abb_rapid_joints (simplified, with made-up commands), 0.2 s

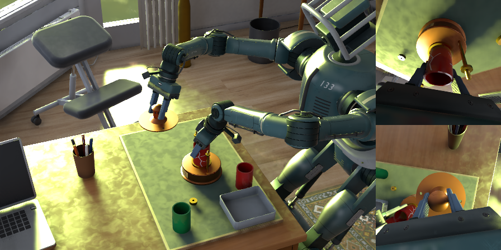R joints 91 33 -73 77 -101 86 20, 616 -170 946, 36 15 -92, 38 -92 0, 41. L joints 107 14 -112 91 -83 50 23, 507 -51 847, 25 -33 -91, 80 60 0, 55. Torso joints 261. Base. Camera 1007 1242 1973, -27 -76 -59, -94 34 0
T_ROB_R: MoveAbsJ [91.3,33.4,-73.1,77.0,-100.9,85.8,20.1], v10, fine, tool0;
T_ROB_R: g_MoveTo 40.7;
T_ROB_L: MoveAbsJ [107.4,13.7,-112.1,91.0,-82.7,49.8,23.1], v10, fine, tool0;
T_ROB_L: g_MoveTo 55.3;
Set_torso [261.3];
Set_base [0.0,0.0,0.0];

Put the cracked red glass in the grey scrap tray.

T_ROB_R: MoveAbsJ [91.4,33.4,-73.1,77.1,-100.9,85.8,20.1], v10, fine, tool0;
T_ROB_R: g_MoveTo 25.3;
T_ROB_L: MoveAbsJ [107.6,13.7,-111.9,91.0,-82.5,50.0,23.1], v10, fine, tool0;
T_ROB_L: g_MoveTo 50.7;
Set_base [-0.1,0.1,0.0];
